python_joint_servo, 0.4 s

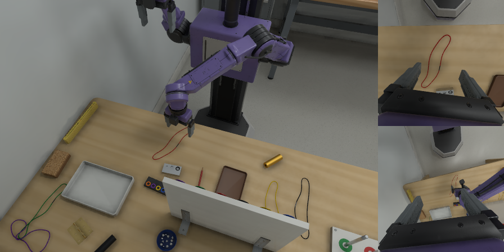R joints 170 17 44 66 47 -158 101, 390 -165 460, 0 0 -100, 0 100 0, 94. L joints 136 -14 36 69 6 -81 57, 527 -46 93, 0 0 -100, 14 99 0, 94. Torso joints 604. Camera 1059 241 950, -53 -24 -81, -39 92 -2
right.servo_j([2.960, 0.294, 0.761, 1.146, 0.821, -2.759, 1.768])
right.gripper.move(0.094)
left.servo_j([2.368, -0.242, 0.622, 1.204, 0.109, -1.407, 0.986])
left.gripper.move(0.094)
torso.move(0.604)

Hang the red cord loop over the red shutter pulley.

left.servo_j([2.358, -0.246, 0.615, 1.212, 0.098, -1.382, 0.979])
left.gripper.move(0.061)
